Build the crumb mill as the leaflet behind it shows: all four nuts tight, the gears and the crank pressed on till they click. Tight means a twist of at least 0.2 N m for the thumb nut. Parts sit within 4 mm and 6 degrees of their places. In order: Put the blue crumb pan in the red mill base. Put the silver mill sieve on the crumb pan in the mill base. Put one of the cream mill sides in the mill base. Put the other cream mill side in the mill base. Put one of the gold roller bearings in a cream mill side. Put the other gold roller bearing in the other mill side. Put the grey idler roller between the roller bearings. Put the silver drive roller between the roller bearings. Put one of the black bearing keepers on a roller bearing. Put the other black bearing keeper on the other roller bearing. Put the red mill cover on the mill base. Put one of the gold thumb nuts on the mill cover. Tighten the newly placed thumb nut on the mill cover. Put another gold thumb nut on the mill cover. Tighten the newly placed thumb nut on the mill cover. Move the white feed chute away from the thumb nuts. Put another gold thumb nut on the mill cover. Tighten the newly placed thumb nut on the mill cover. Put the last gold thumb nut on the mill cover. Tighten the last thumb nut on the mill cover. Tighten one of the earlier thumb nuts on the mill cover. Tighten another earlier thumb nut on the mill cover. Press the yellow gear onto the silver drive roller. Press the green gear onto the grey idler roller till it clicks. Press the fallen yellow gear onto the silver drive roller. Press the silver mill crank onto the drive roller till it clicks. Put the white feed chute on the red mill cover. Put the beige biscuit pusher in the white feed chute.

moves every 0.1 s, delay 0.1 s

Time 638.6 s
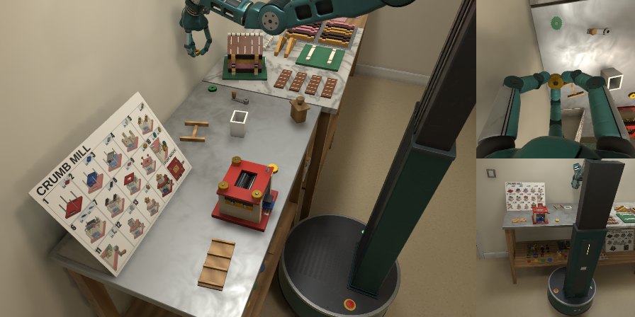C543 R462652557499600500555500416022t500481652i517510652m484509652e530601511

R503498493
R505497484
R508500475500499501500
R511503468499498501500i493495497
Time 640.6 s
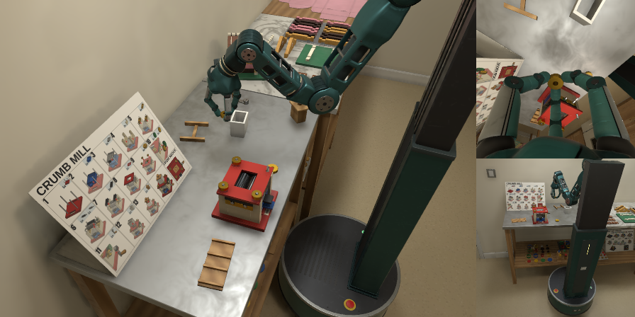C543 R495660464499600502598501480022t500481652i517510652m484509652e564643468

R528506454499482499500i492494496m509494495
R529506456499482500500i491493496m510493495
R529506459499483500500i491493496m510493495
R529506462499484499500i491493496m510493495
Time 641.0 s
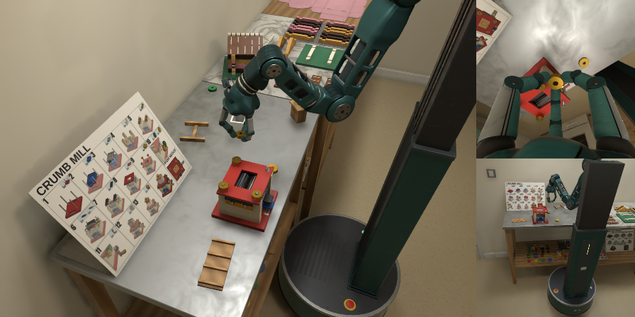C543 R507663445499600502600501506022t500481652i517510652m484509652e574646464

R528507467499485499500i491493495
R525507472499487499500i491493495m510493495
R522506477499489499500t500508496i491493495m510493495
R519506482499491499500t500506497i495495497m507495496
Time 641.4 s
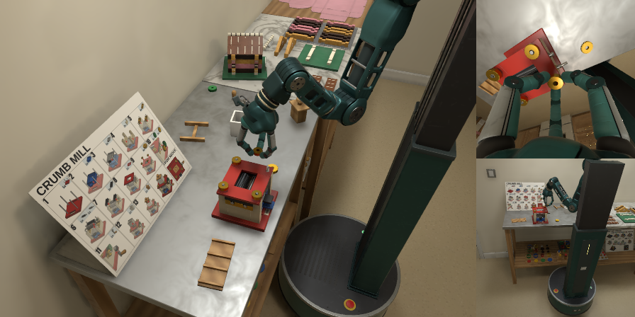C543 R519665432499600501597500526022t500481652i517510652m484509652e581648463

R514506486499493499500i495495497m507495496
R510505490499495500500i495495497m507495497
R506503495i494495497m507495497
Ri494495497m507495497
